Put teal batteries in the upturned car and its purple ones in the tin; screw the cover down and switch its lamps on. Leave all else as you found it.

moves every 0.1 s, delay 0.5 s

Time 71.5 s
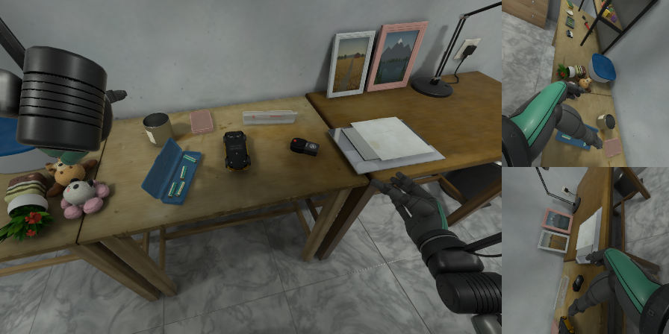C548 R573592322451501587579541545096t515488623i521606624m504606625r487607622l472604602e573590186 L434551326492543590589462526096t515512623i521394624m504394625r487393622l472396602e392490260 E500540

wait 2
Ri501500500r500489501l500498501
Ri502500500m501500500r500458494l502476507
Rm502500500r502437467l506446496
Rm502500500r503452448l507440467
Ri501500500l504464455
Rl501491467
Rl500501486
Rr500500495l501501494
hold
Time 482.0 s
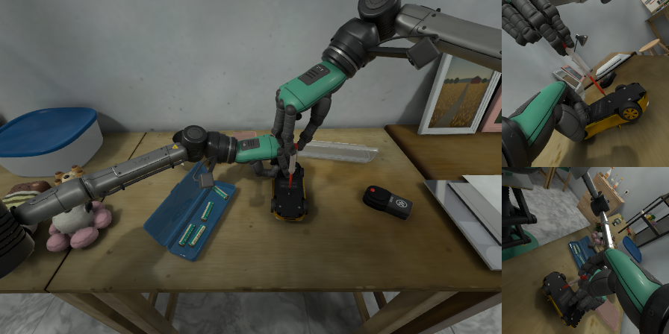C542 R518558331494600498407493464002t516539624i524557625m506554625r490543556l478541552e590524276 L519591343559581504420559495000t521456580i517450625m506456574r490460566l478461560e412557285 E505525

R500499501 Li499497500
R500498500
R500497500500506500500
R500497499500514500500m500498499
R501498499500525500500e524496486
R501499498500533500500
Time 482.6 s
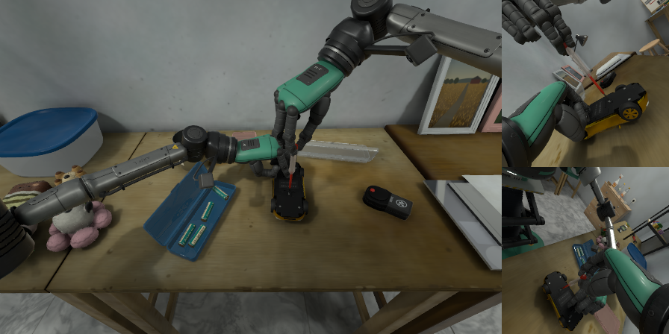C542 R518558331494600498410493458002t516539624i524557625m506554625r490543556l478541552e586524277 L519591343559581504420559495000t521456580i517450625m506456574r490460566l478461560e412558285 E505525

R501499498500542500500e534490474
R501500498500548500500
R500499498500550501500e525474471
R499499497500548501500
R499498497500547501500
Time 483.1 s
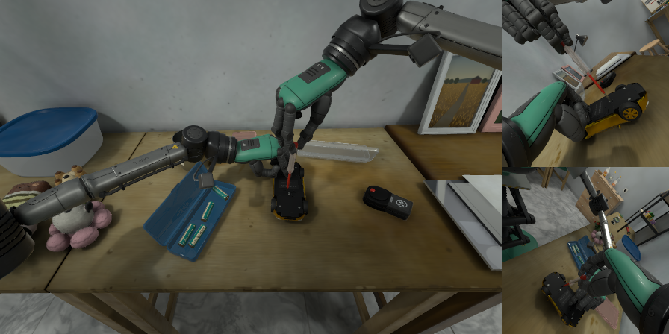C542 R518557331494600499403494475002t516539624i524557625m506554625r490543556l478541552e591524274 L519591343559580504420559495000t521456580i517450625m506456574r490460566l478461560e412557284 E505525

R499501498500547500500e498471489
R499500499500547500500
R498500499500548499500e478465502
R498499499500552499500
R498499500500555499500e455465515
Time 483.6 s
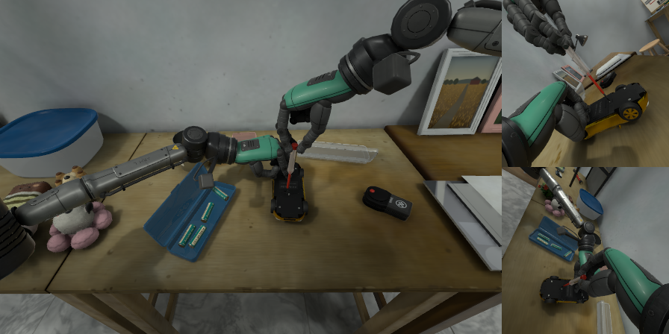C542 R518558330495600503414494551002t516539624i524557625m506554625r490543556l478541552e604515262 L519591343559581504420559496000t521456580i517450625m506456574r490460566l478461560e413558285 E505525

R498500501500559499500
R498499501500561498500e438477522
R498500501500559498500
R498499501500554498500e443496519
R498499500499546498500
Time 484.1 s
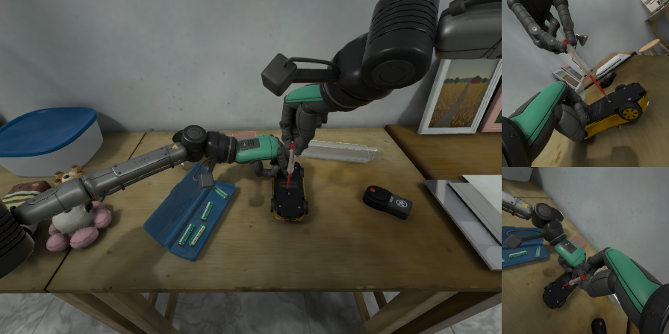C542 R518557329498600505480495598002t516539624i524557625m506554625r490543556l478541552e598499260 L519591343559581504420559496000t521456580i517450625m506456574r490460566l478461560e412558285 E505525

R498499500499537499500
R499500500499527499500
R500500500499518499500
R500500500500509499500e490501502
R499500500500503500500
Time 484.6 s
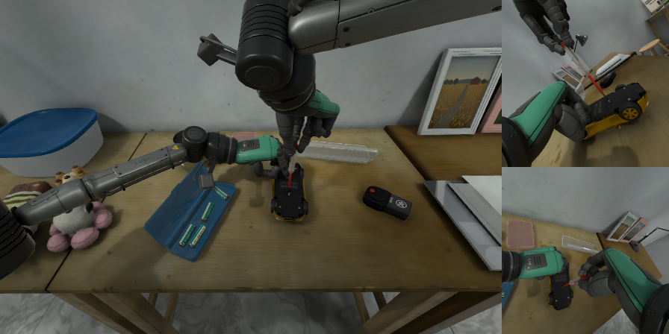C542 R517558330503600504571495570002t516539624i524557625m506554625r490543556l478541552e571491270 L519591343559580504420559495000t521456580i517449625m506456574r490460566l478461560e413558285 E505525

hold
Li500498500
hold
R501500501500499500500
R501500501500498500500
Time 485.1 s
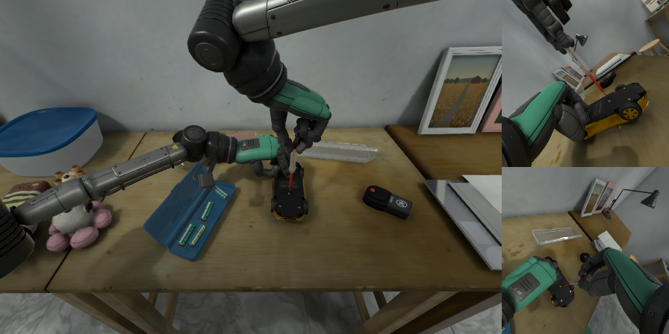C542 R517557329506600502594494533002t516539624i524557625m506554625r490543556l478541552e560493274 L519591343559581504420559495000t521456580i517449625m506456574r490460566l478461560e412557284 E505525

R501500501500497500500
R501501501501496500500
Li499498500
hold
Rt501509497
hold
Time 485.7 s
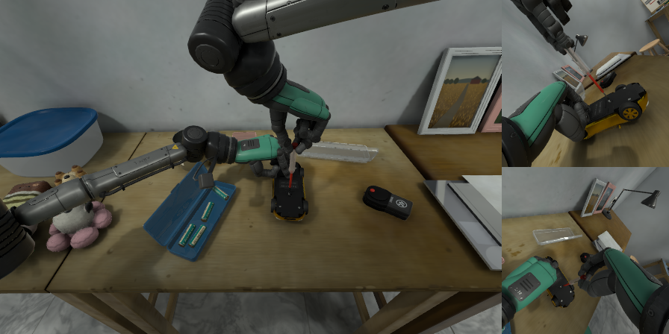C542 R517558330506600502594494535002t516539624i524557625m506554625r490543556l478541552e560493274 L519591343559581504420559495000t521456580i517450625m506456574r490460566l478461560e412558285 E505525

hold
hold
hold
hold
hold
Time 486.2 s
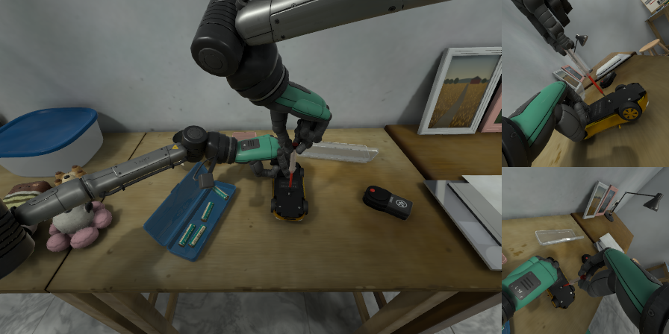C542 R517558330506600503592494537002t515539624i524557625m506554625r490543556l478541552e561493274 L519591343559581504420559495000t521456580i517450625m506456574r490460566l478461560e412558285 E505525

hold
R499500499
hold
hold
R500500500
R500501500
R500502500
R500502500
R500502500
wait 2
R500502506496500500500
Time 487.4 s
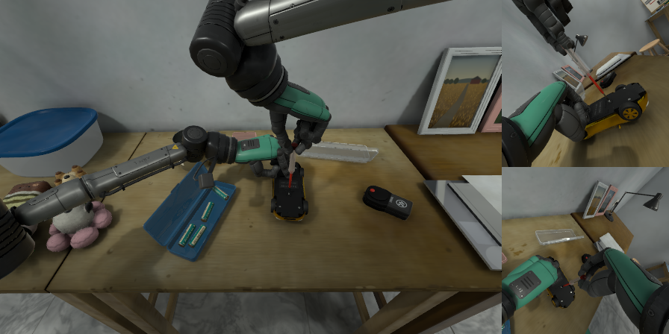C542 R517558330506600503593494537002t515539624i524557625m506554625r490543556l478541552e561493274 L519591343559581504420559495000t521456580i517450625m506456574r490460566l478461560e412558285 E505525

R500502510492499500500
R500502509493496500500 Li499497500
R500502503497493500500
R500502500500494500500
R500502498501497500500
R501502490508499501500e507490493
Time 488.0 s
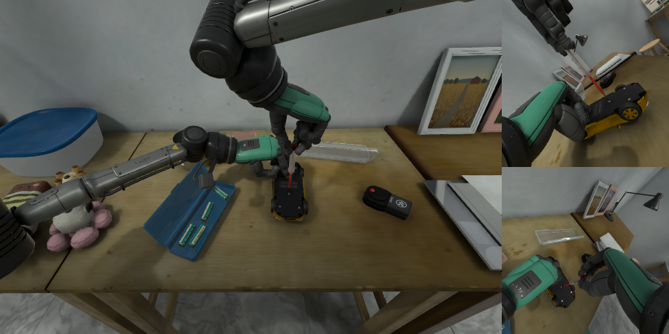C542 R517558330506600502593494537002t515539624i524557625m506554625r490543556l478541552e560493275 L519591343559581504420559496000t521456580i517450625m506456574r490460566l478461560e412558285 E505525

R501502482514501501500
R501502484511508501500
R501502493504514501500
R500502500500511501500
R500502503498505500500
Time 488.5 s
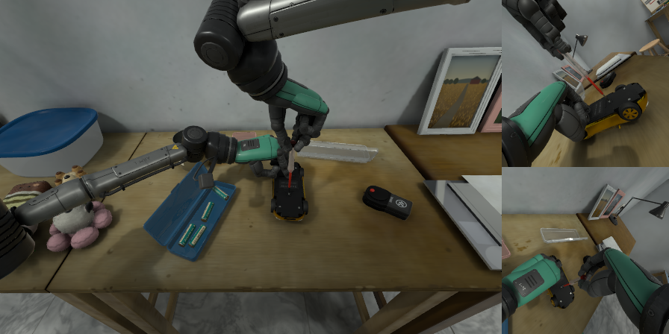C542 R517558332506600497590496544002t515539624i524557625m506554625r490543556l478541552e560494275 L519591343559581504420559495000t521456580i517449625m506456574r490460566l478461560e412558285 E505525

R500501511492501500500
R499501519486499499500 Li500498500
R499502516488492500500
R500502507495486500500
R501501500499488501500
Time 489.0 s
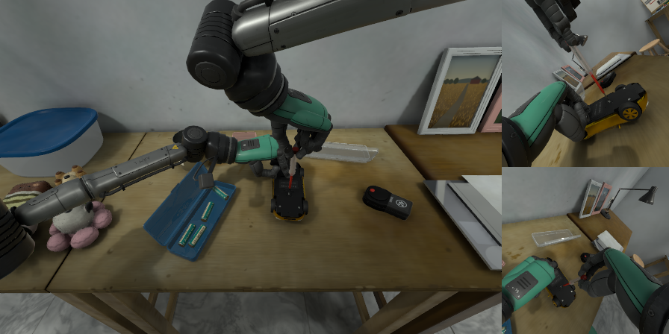C542 R517558327505599509595492532002t515539624i524557625m506554625r490543556l478541552e561491273 L519591343559580504420559495000t521456580i517449625m506456574r490460566l478461560e413558285 E505525

R501501497501495501500
R501502490508499501500e508490493 Li499498500
R501502483514501501500
R501501484511507501500
R501501493505514501500
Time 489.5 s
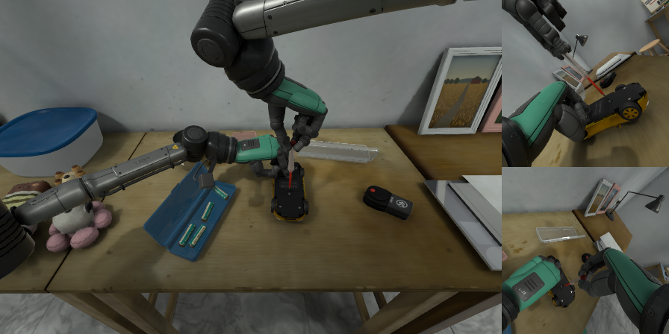C542 R517558332506600496592496540002t515538624i524557625m506554625r490543556l478541552e559495275 L519591343559580504420559495000t521456580i517449625m506456574r490460566l478461560e413558284 E505525

R500501500501512500500
R499501503498505500500
R499501511492501500500
R500501519486499499500
R500501516488492499500
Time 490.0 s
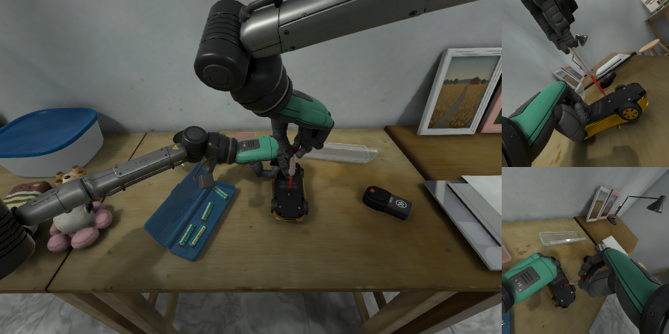C542 R517559328505599509591492540002t515538624i524557625m506554625r490543556l478541552e563491273 L519591343559581504420559496000t521456580i517450625m506456574r490460566l478461560e413558285 E505525

R500501507494486500500
R500501500499488501500
R501501497502494501500e507495496
R501501490508498501500
R501502483513501501500
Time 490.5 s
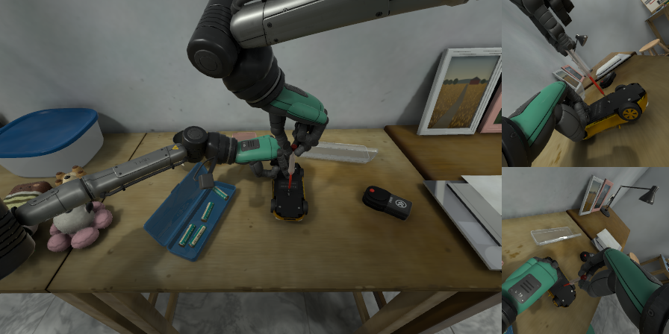C542 R517559331506600500595495531002t515539624i524557625m506554625r490543556l478541552e558495276 L519591343559581504420559496000t521456580i517450625m506456574r490460566l478461560e412558285 E505525

R501501485511508501500t503510497
R501501493505513501500
R500501500501511501500
R499501502498505500500
R499501511492501499500e490505504
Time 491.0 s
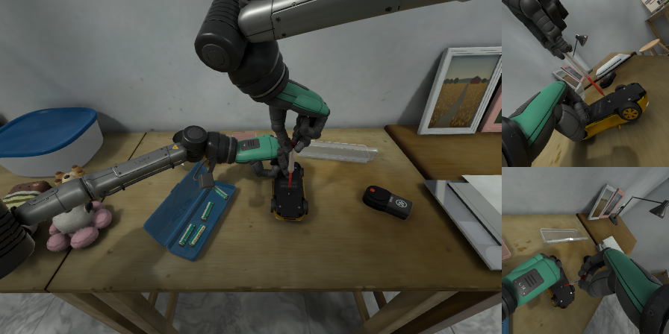C542 R517558331505600500590495544002t515539624i524557625m506554625r490543556l478541552e561493274 L519591343559580504420559495000t521456580i517450625m506456574r490460566l478461560e412558285 E505525

R499501519486499499500 Li499497500
R499501516488496499500
R500501506495493500500
R501501496503494500500
R502501490507497501500
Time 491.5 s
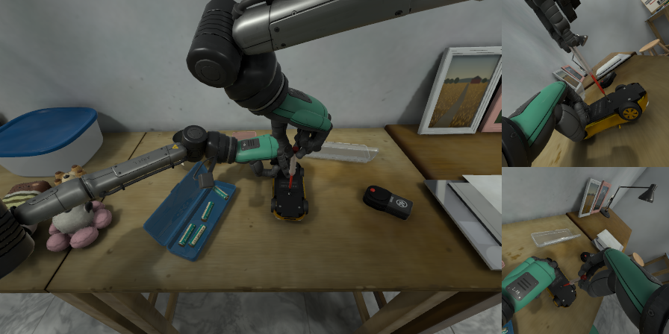C542 R517558327505599509595492531002t515539624i524557625m506554625r490543556l478541552e561492273 L519591343559580504420559495000t521456580i517450625m506456574r490460566l478461560e412557285 E505525

R501501492506499501500
hold
hold
hold
R500501500500494500500
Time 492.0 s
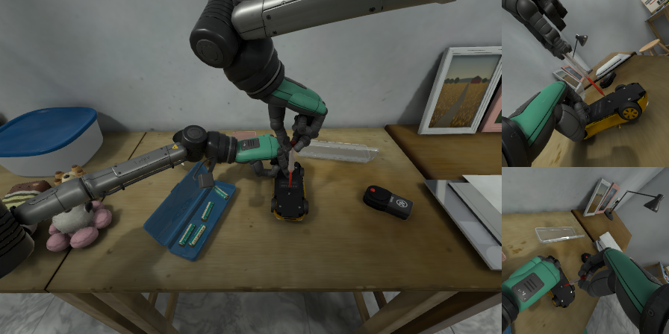C542 R517558331506600497593495537002t515539624i524557625m506554625r490543556l478541552e559494275 L519591343559581504420559495000t521456580i517449625m506456574r490460566l478461560e412557285 E505525

R501501500500487500500
R501501500500478500500e518494493
R502501500499471500500
R502501500499463500500 Li500498500
R502501500500456500500e543499485
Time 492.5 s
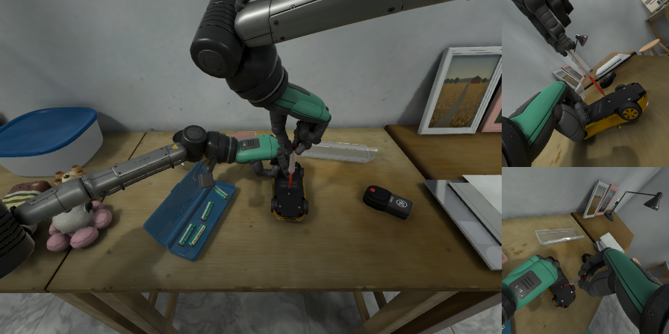C542 R517558330505600503593494537002t515539624i524557625m506554625r490543556l478541552e561493274 L519591343559581504420559495000t521456580i517449625m506456574r490460566l478461560e412558285 E505525

R502501500500450501500
R502501500500447501500e554511480
R503501500500445501500
R502501500500445500500e547523481 Li499498500
R502501501501447500500
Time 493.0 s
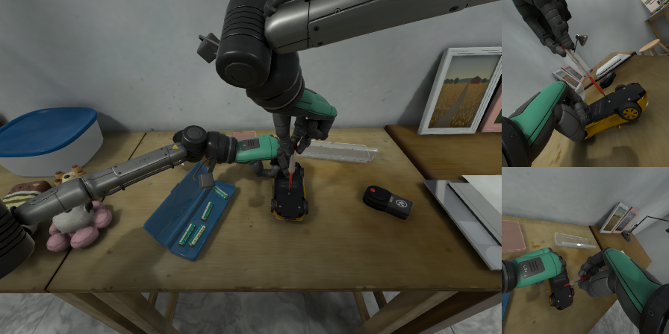C542 R517558330504600504571494570002t516538624i524557625m506553625r490543556l478541552e571491271 L519591343559580504420559496000t521456580i517449625m506456574r490460566l478461560e413558285 E505525

R501501502501450501500
R502501503500452501500
R501501503500454501500
R500501503501453501500e506542512
R500501503501451501500
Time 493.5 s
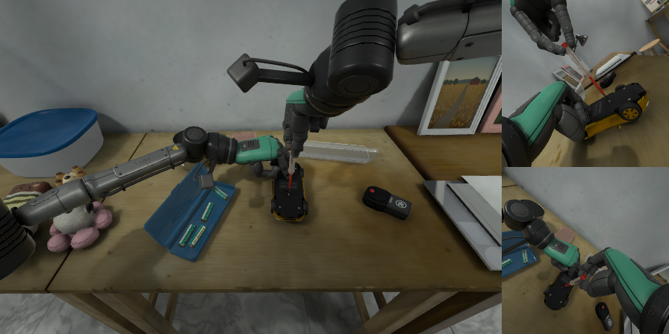C542 R518559330499600505489495599002t516538624i524557625m506553625r490543556l478541552e595497262 L519591343559581504420559495000t521456580i517450625m506456574r490460566l478461560e412558285 E505525

R501501503500449501500
R500501502500450500500
R499501502500453501500
R499501501500459501500
R499501501500466500500
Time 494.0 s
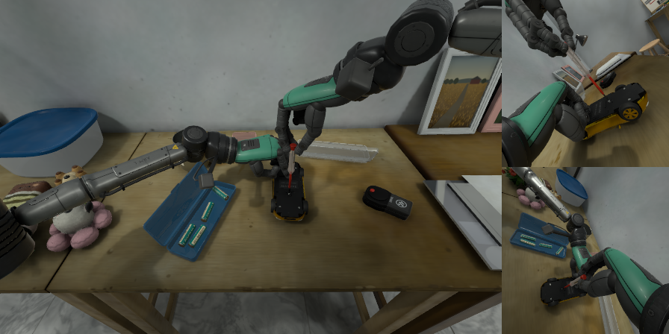C542 R518558331496600503420495559002t516538624i524557625m506553625r490543556l478541552e604513261 L519591343559581504420559496000t521456580i517450625m506456574r490460566l478461560e412558285 E505525

R499501500500475500500 Li499497500
R499501500500482500500t501509497e482498510
hold
R501500501
hold
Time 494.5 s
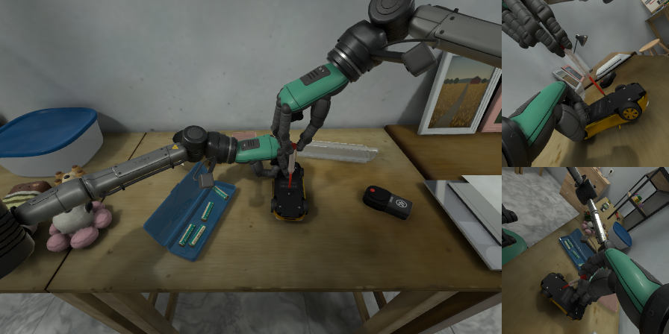C542 R518558331494600499402494483002t516539624i524557625m506553625r490543556l478541552e593524273 L519591343559581504420559495000t521456580i517450625m506456574r490460566l478461560e412558285 E505525

hold
hold
R500499500
R500498500
R500497500500506500500
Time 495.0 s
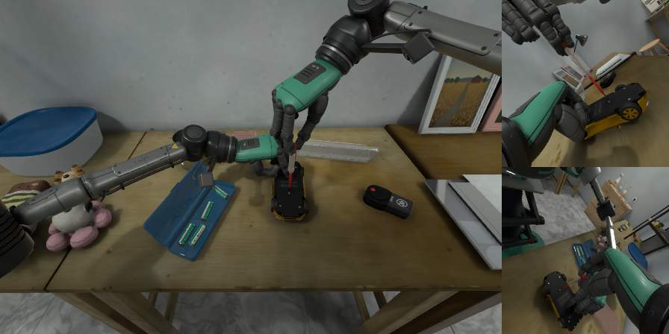C542 R517558331495600498409494458002t516539624i524557625m506553625r490543556l478541552e586524278 L519591343559581504420559495000t521456580i517450625m506456574r490460566l478461560e412557285 E505525

R500497500500514500500
R501498500500524500500
R501499499500532500500
R502500499500541500500e533489475
R501500499500548500500
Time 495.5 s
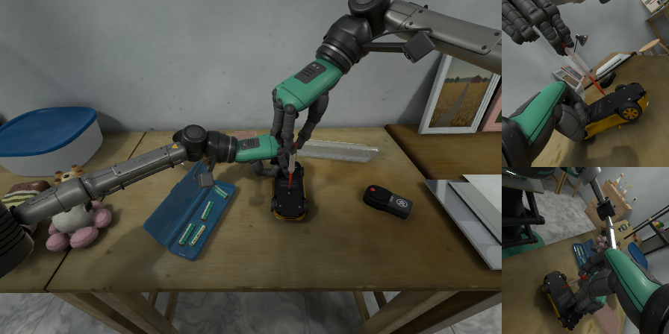C542 R518558331495600498409494458002t516538624i524557625m506553625r490543556l478541552e586524278 L519591343559581504420559495000t521456580i517450625m506456574r490460566l478461560e412557284 E505525

R501499498501550501500e527476471
R500500497501549501500
R500499498501548501500
R499500498500547500500e499471489
R499500499500547500500
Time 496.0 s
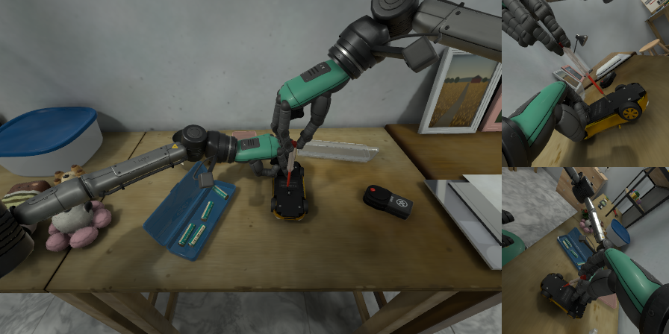C542 R518557331495600500400495501002t516538624i524557625m506553625r490543556l478541552e597522270 L519591343559581504420559495000t521456580i517450625m506456574r490460566l478461560e412557284 E505525

R498500499500550500500t500509497e479465502
R498500499500552499500
R499499499500555499500e457467515
R499500500500559499500
R499499501501560499500e441478521
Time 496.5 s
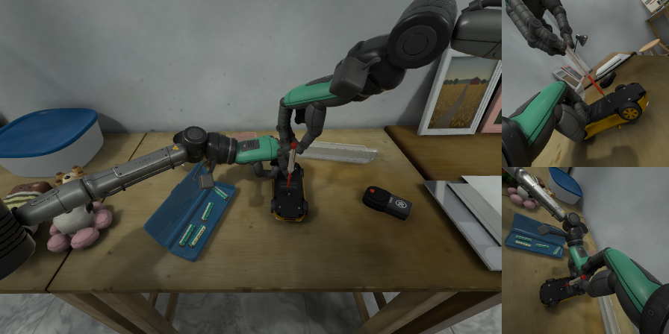C542 R518558330497600504435495576002t516538624i524557625m506553625r490543556l478541552e604510260 L519591343559581504420559495000t521456580i517450625m506456574r490460566l478461560e412558285 E505525

R498500500500558498500
R498500500500551498500
R497500499500543499500e455501515
R498500500500534499500
R499499500499526499500
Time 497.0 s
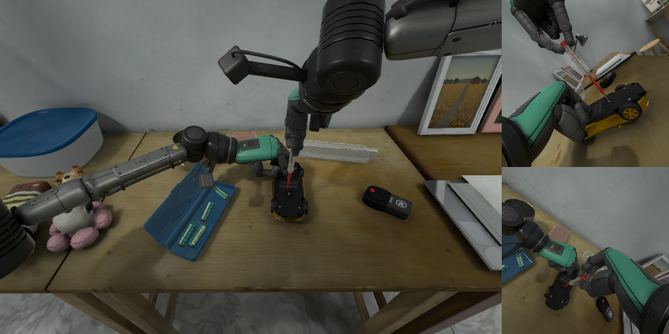C542 R518558330500600505521495598002t515539624i524557625m506554625r490543556l478541552e589495265 L519591343559581504420559496000t521456580i517450625m506456574r490460566l478461560e412558285 E505525

R500500500499517499500
hold
Rt502506498i498493498m500500499
R500500500
Rm500499500
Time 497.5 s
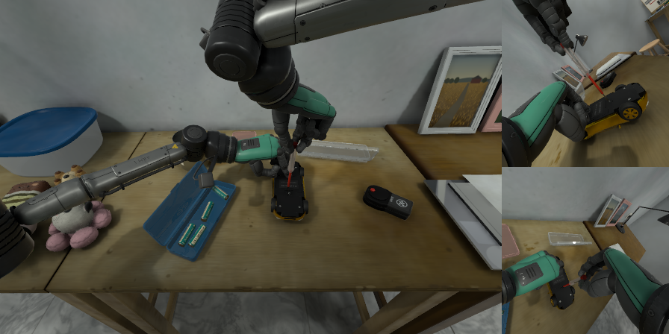C542 R517557330504600504586494551002t515539624i524557625m506554625r490543556l478541552e565492273 L519591343559581504420559495000t521456580i517449625m506456574r490460566l478461560e412557285 E505525

hold
R500500500500499501500
R501499500501498501500 Li500498500
R501499501501498501500
R501500501501498501500
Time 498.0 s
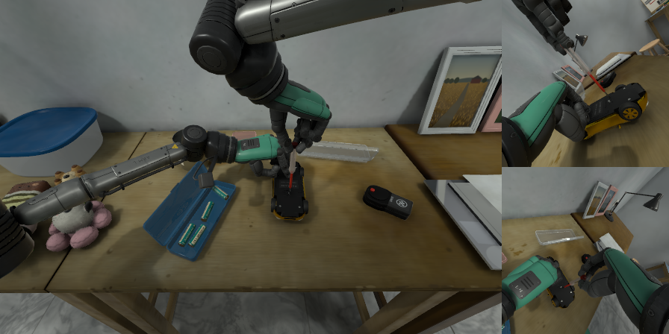C542 R517557330506600503592494538002t515538624i524557626m506554624r490543556l478541552e561494275 L519591343559581504420559495000t521456580i517449625m506456574r490460566l478461560e412557285 E505525

hold
hold
Li499498500
hold
hold
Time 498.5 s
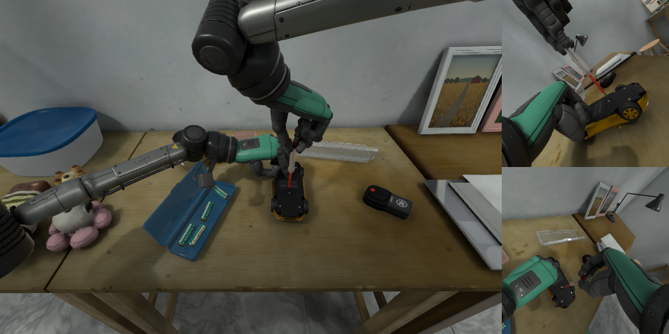C542 R517557330504600504592494539002t515538624i524557626m506554625r490543556l478541552e563494274 L519591343559581504420559495000t521456580i517450625m506456574r490460566l478461560e412557285 E505525

R501500501
R503500502
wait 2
R500501500
R500502500
R500502500
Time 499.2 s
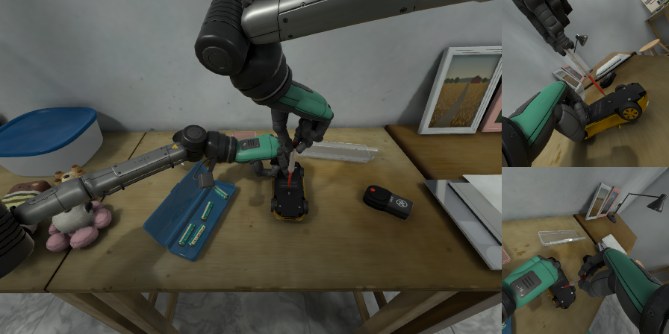C542 R517557330504600504591495540002t515538624i524557626m506554625r490543556l478541552e563494274 L519591343559581504420559495000t521456580i517450625m506456574r490460566l478461560e412557285 E505525

R500502500
Rt501508497
Rt501509497i498492497
Rt502510497i498491497m500499499 Li499497500
hold
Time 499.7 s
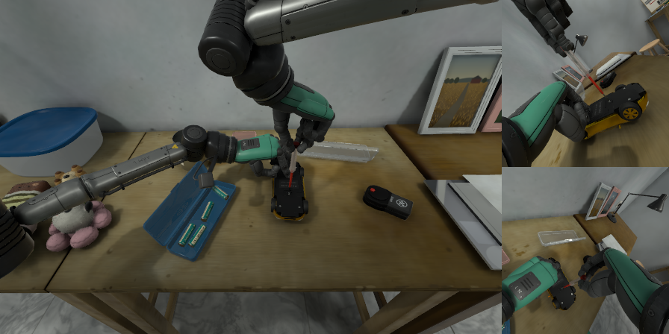C542 R518558330504600504591495540002t515538624i524557626m506554625r490543556l478541552e564494274 L519591343559581504420559495000t521456580i517450625m506456574r490460566l478461560e412557285 E505525

hold
R499502505496500499500
R499502510493499499500
R499502508494496500500
R500502503497493500500
hold
R500501498501497500500
R501502490508499501500e507490493
R502502482514501502500
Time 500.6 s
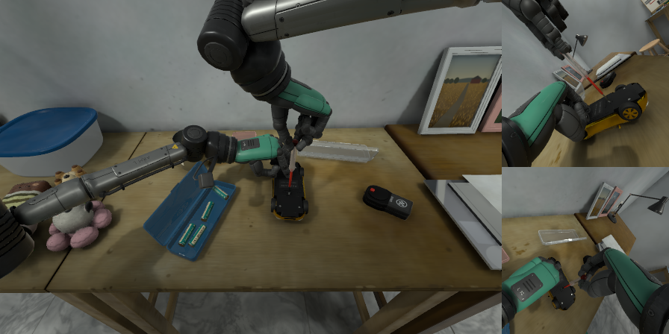C542 R518558333505600498591496541002t515539624i524557626m506554624r490543556l478541552e562495275 L519591343559581504420559495000t521456580i517449625m506456574r490460566l478461560e412557285 E505525

R502502484511508502500
R501502493504514501500
R499502500500511500500
R499501502498505500500
R499501510492501500500
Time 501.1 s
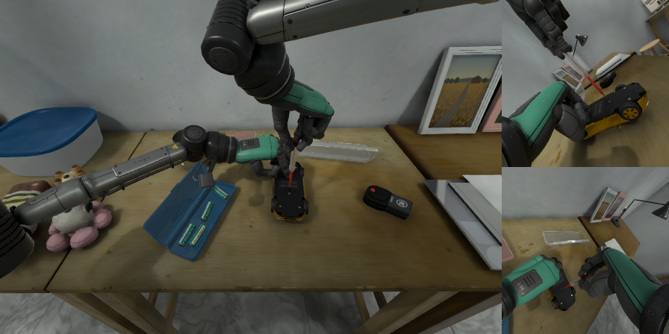C542 R518558331504600505588494547002t515539624i524557626m506554624r490543556l478541552e564494274 L519591343559580504420559495000t521456580i517449625m506456574r490460566l478461560e412557284 E505525

R499501518486499499500 Li500498500
R499502516488492499500
R499502507495486500500
R500501501499488500500
R501501498501495500500
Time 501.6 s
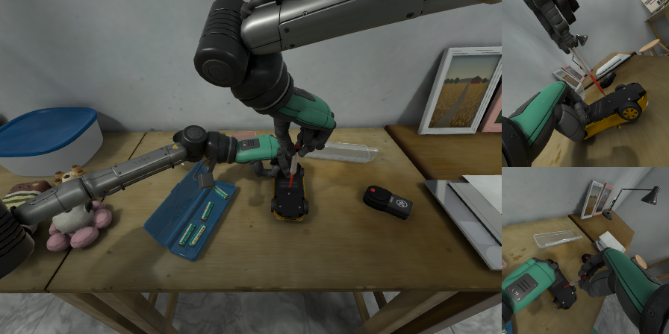C542 R518558328504599510594493534002t515539624i524557626m506554625r490543556l478541552e564493273 L519591343559580504420559495000t521456580i517449625m506456574r490460566l478461560e413558285 E505525

R501502490508499501500 Li499498500
R501502482514501502500e514487489
R501502484511507502500e505490493
R501502492505514501500
R500502499500512501500
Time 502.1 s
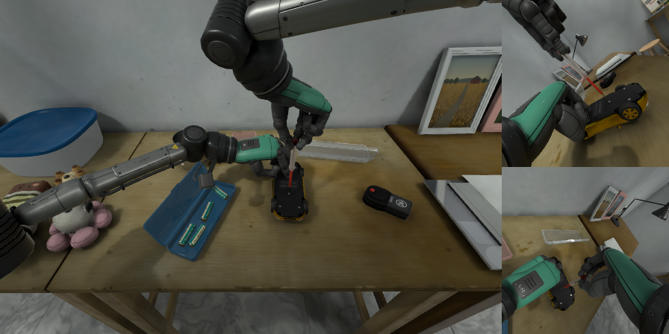C542 R518558333505600497588497547002t515539624i524557626m506554625r490543556l478541552e562495276 L519591343559581504420559495000t521456580i517450625m506456574r490460566l478461560e412558285 E505525

R500501502498505500500
R499501511492501499500
R499501519486499498500
R498502516488492499500
R499502507495486501500
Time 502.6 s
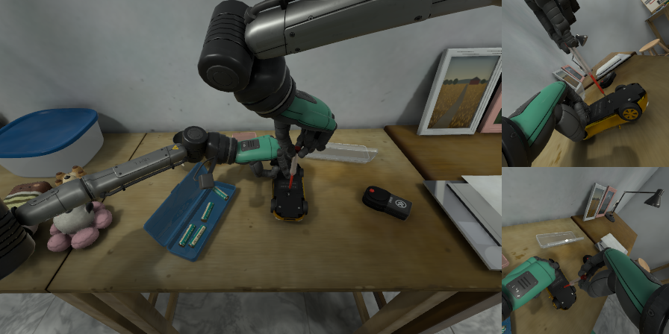C542 R518559328504599512593492535002t515539624i524557626m506554625r490543556l478541552e565492273 L519591343559581504420559496000t521456580i517450625m506456574r490460566l478461560e412558285 E505525

R501501500499488501500
R501501497501494500500
R501502490508499501500
R501502482514501502500e513487489
R502502484511508501500
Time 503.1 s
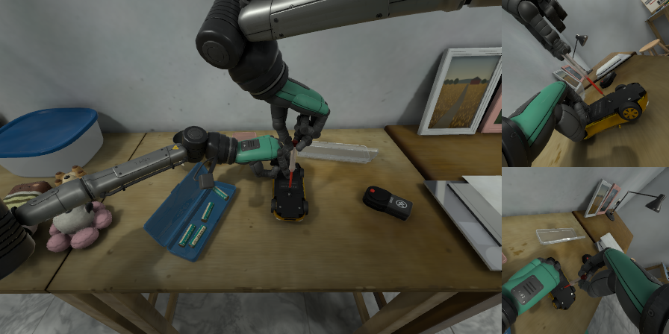C542 R518558333505600497592497540002t515539624i524557626m506554624r490543556l478541552e560496276 L519591343559580504420559495000t521456580i517450625m506456574r490460566l478461560e413558284 E505525

R501502492505513501500
R499501500500511501500
R499501503498505500500
R499501510492501499500
R499501518486500499500
